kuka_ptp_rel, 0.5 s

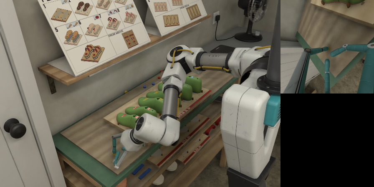R joints 83 8 -117 124 31 -96 -55, 489 115 22, 65 1 -76, -76 -1 -65, 9, tips 0 0 200, 14 8 146, -14 8 146. Torso joints 319. Base. Camera -148 606 785, 59 -61 -53, -74 -67 -5

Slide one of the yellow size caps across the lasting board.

PTP_REL {A1 -0.69, A2 -0.56, A3 -0.41, A4 1.69, A5 -0.36, A6 -2.06, A7 1.46}
GRIP(11.9)
